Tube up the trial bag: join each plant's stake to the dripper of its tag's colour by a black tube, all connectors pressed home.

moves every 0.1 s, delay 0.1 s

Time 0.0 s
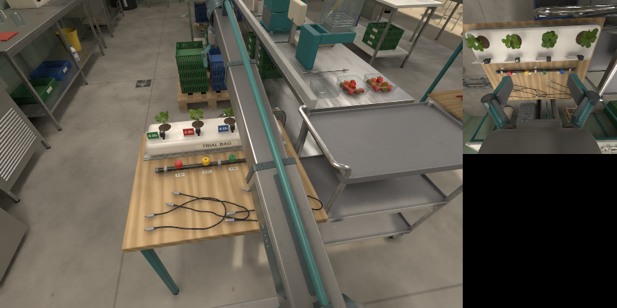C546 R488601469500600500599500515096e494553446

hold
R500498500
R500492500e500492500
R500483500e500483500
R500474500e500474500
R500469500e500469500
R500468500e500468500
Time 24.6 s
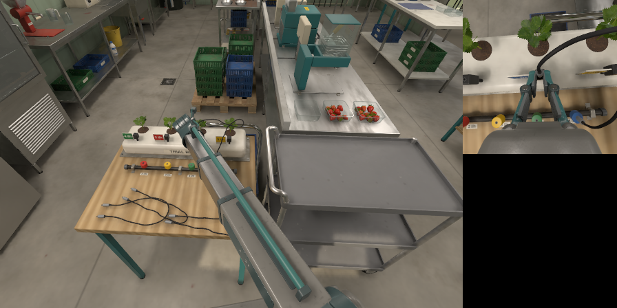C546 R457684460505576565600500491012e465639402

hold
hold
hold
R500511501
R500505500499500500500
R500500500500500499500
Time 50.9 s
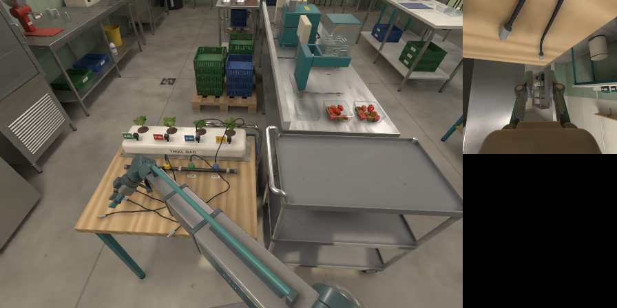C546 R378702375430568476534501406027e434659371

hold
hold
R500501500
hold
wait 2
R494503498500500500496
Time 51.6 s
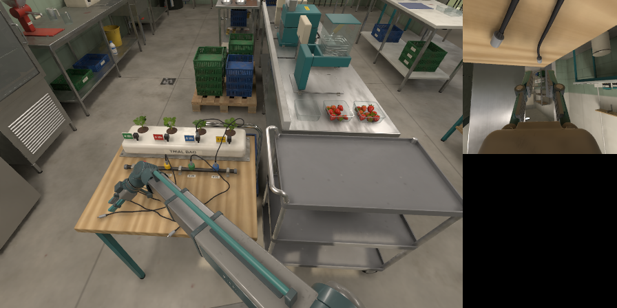C546 R377706374428565475533500405027e435663370

R488508496
R478515493
R472520491499499501500
R472522491
R478522493
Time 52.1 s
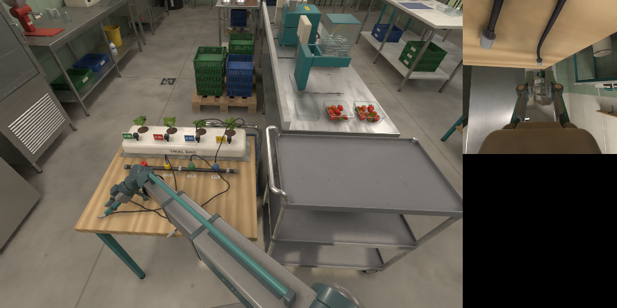C546 R371710372428565475533500406023e429667369

R487517496
R494512498
R498507499
hold
hold
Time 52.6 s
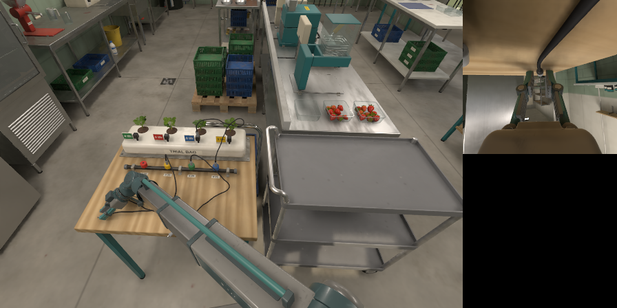C546 R365717370428564474533500406023e423673368

R501500500500500500478
hold
hold
R500500500
hold
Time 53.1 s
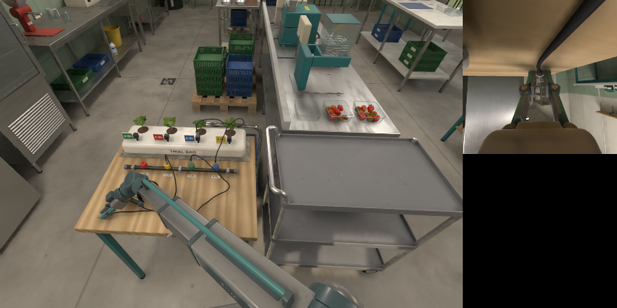C546 R365717370428564474533500406013e424673368

hold
R500499500
R500494500
R502486501501500499500
R508475505503498498500
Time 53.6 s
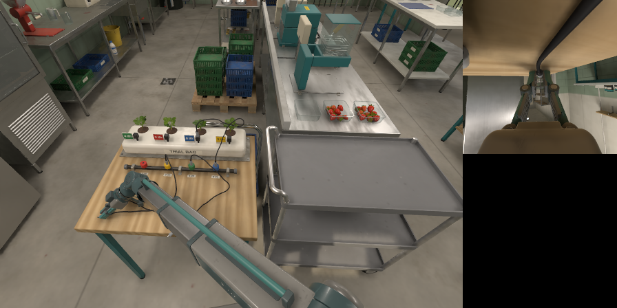C546 R365717370428564474533500406012e424673368

R517465511506496496500
R529458519510493493500
R539457525513491490500
R545457529515490488500
R547458531516489487500
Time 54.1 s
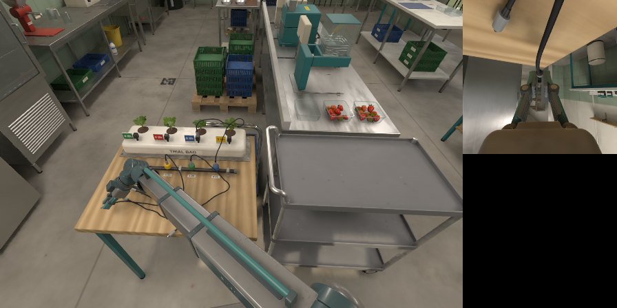C546 R374702375435572477540507409012e428657371

R548458532516489487500
R548458532516489487500
R548458532516489487500
R549459532516489487500
R551462533517489487500
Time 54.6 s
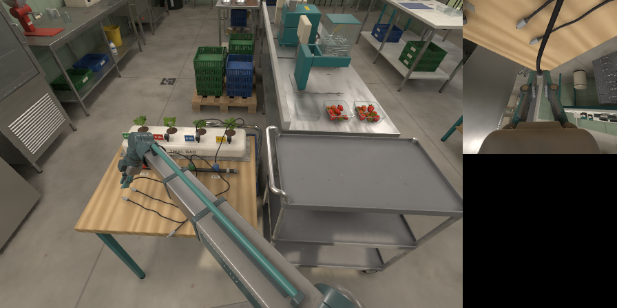C546 R394684389453587486556518419012e437634377

R553465534517489487500
R555471534516489487500
R558477535516489487500
R560484535516489488500
R562489535516489488500
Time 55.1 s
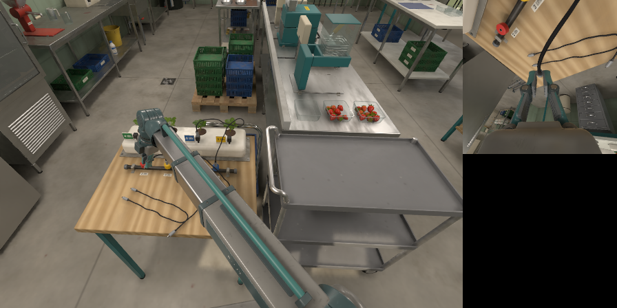C546 R417670403471596502572524435012e448617381

R563492534515490488500
R563494535515490488500
R563496535515490488500
R563496535515490488500
R563496535515490488500
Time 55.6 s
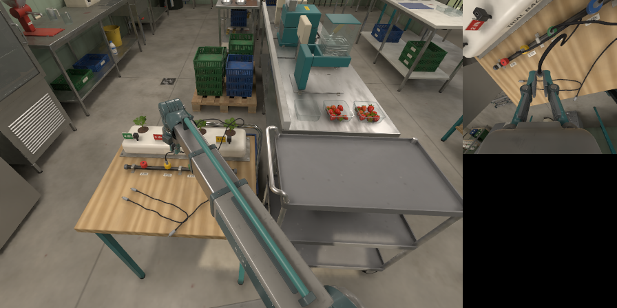C546 R444666418486597521585523453012e465614385

R563495534515490488500
R563495534515490488500
R563495534515490488500
R563495535515490488500
R563495535515490488500
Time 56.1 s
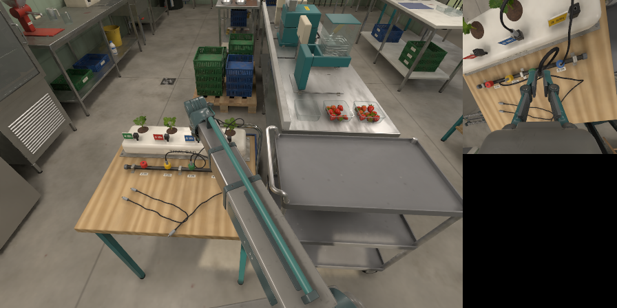C546 R471664433497592540594516471012e483614387

R562496534515490488500
R560498533515491489500
R553507531513492490500
R542517527511494492500
R525528521507496495500
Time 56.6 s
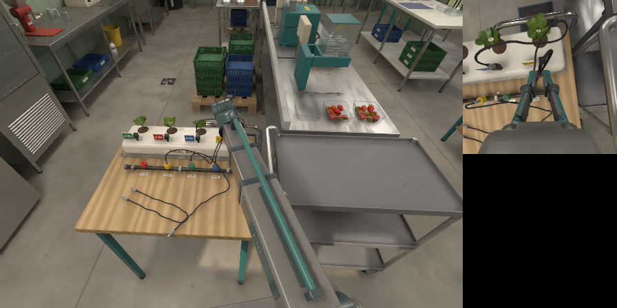C546 R497663447504581559599504487012e501619390

R510533517504498497500
R495529514
R486522513
R482512511
R484506508
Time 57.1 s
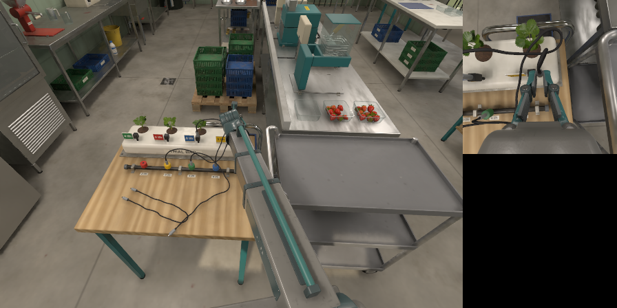C546 R502675455506577564600500491012e504631394

R489503505
hold
hold
hold
hold
hold
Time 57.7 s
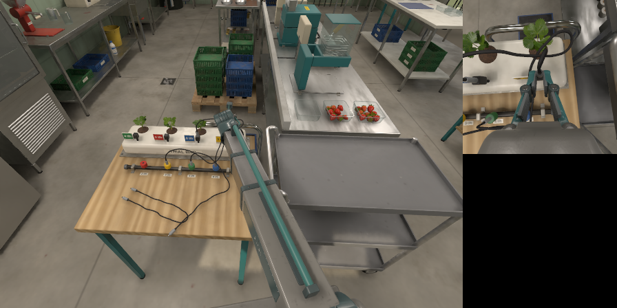C546 R497677457506577564600500491012e500632397

hold
R500504500
R500508500501500500500
R500511501
R500512501
R500512501
R500513500499500500500
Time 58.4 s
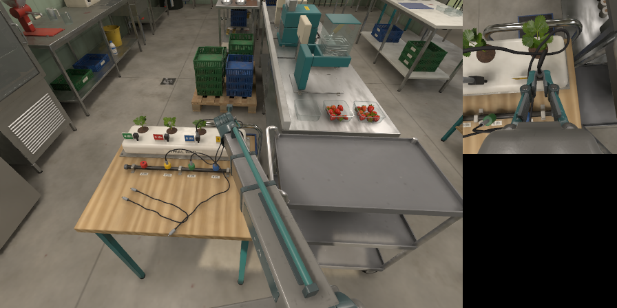C546 R497680457506576564600500491012e500635397

R500514501498500500500
R500515501497500500500
R500516501
R500516502496500500500
R500516502
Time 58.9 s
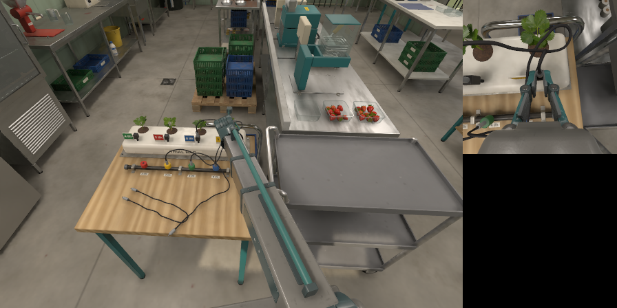C546 R497683458506576565600500491012e500638398

hold
hold
hold
R500505501498500500500
R500500500500500500500
R500499500
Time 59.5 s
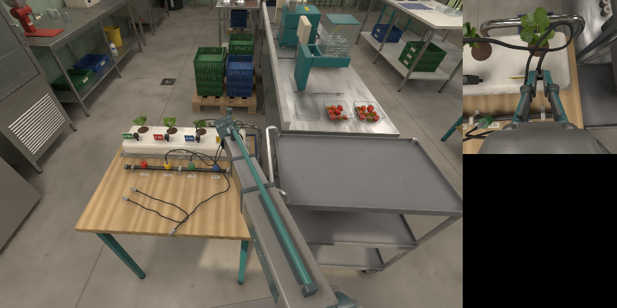C546 R497684458506576564600500491012e500639398

R500498500
hold
hold
R500498499500500500515
hold
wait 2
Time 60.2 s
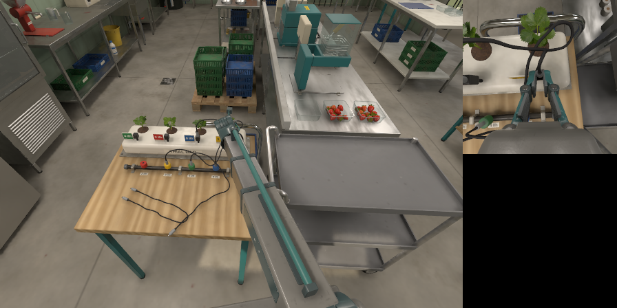C546 R497684457506577564600500491013e501638397

hold
hold
R500497498
R500491495
R499481488
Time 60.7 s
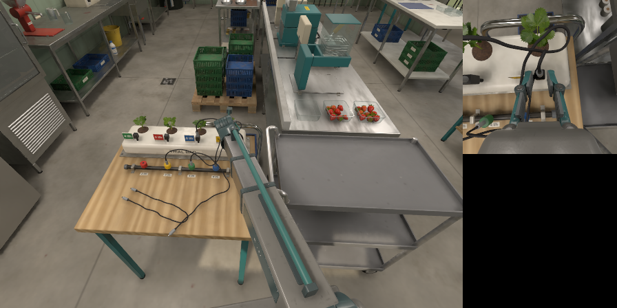C546 R497683457506576564600500491027e500638397

R498470481
R493464474499502502500
R485463470497505505500
R473471468494510510500
R460481468491515515500
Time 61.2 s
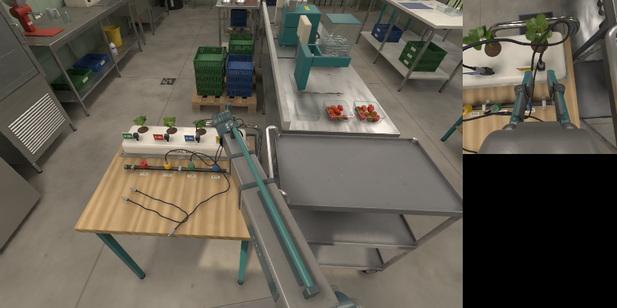C546 R495671449505577563599502489027e499627389

R449490468489518519500
R443496468487520522500
R441497468486521523500
R440498468486522524500
R440499468486522524500
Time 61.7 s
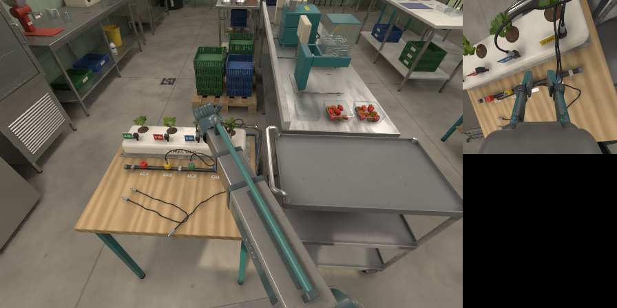C546 R475666435498587550589524462027e486618384

R440499468486522524500
R441500469486522524500
R442503469485522524500
R444507471485522524500
R446513472486521524500
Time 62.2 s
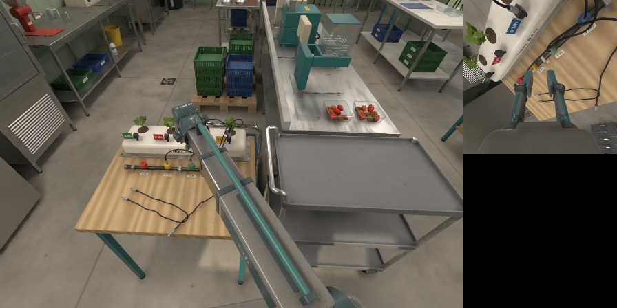C546 R449665422480592535560540430027e472616380

R449518474486522523500
R452524475486522524500
R454530476486522524500
R457534477486521524500
R458538478486521524500
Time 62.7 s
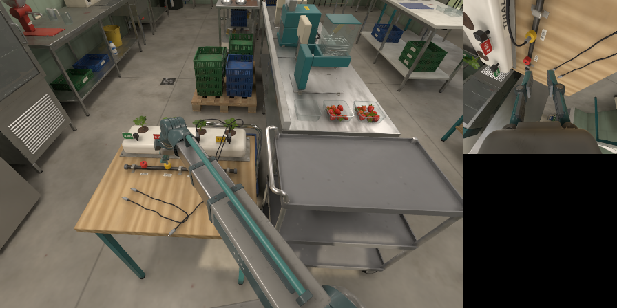C546 R427674410458587526519537409027e464625374

R460540479486522523500
R460542480486522523500
R462542481486522523500
R465541482488520522500
R470540484490517519500
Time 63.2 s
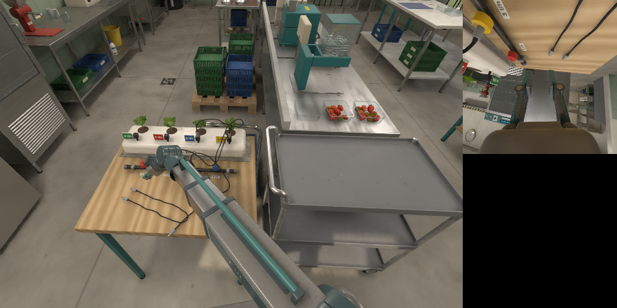C546 R409691401439574526479516404027e459645366

R478535488492513514500
R487529493
R494519497
R498511499499501501500
hold
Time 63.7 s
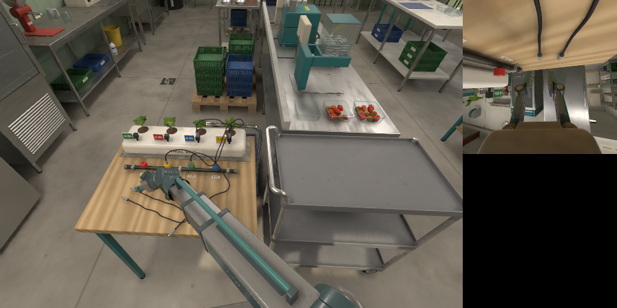C546 R400705397430565530460500408027e455661361

hold
hold
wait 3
R495504503500500500496
R488508505
R478515510
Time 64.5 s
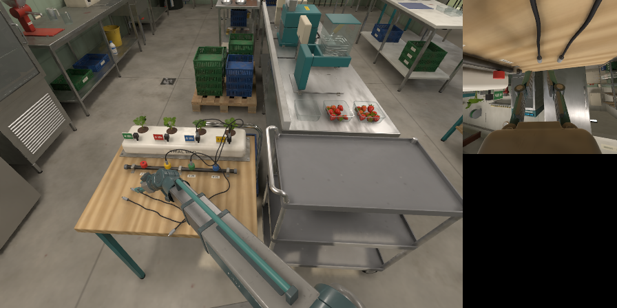C546 R400706397430565530460500408027e455663361

R472519512
R474522512
R479522510
R488518506
R494513502501500500477
